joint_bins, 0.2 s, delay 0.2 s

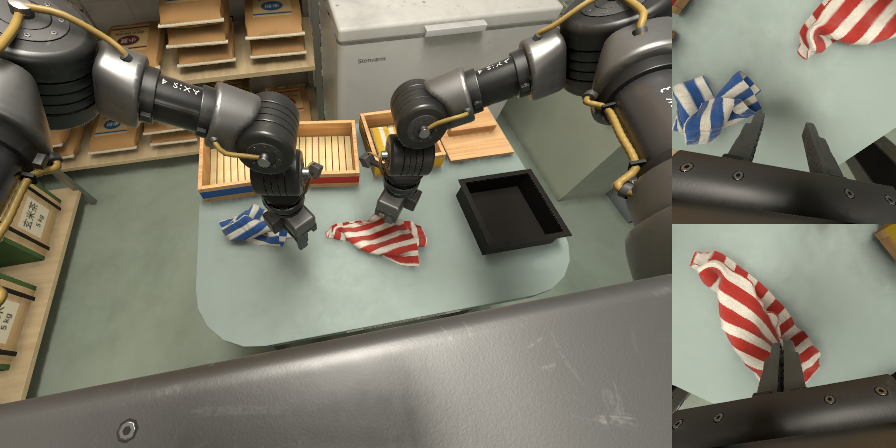R joints 89 26 -120 109 -61 -10 120, 452 -201 68, 0 0 -100, 77 -64 0, 3. L joints 94 -2 -119 102 -60 -2 132, 430 20 97, 0 0 -100, -86 -50 0, 47. Torso joints 804. Camera 115 -12 682, 48 -9 -87, -18 -98 0

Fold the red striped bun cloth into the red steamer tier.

128 128 128 129 128 128 129 0 128 128 128 128 129 128 124 110 128
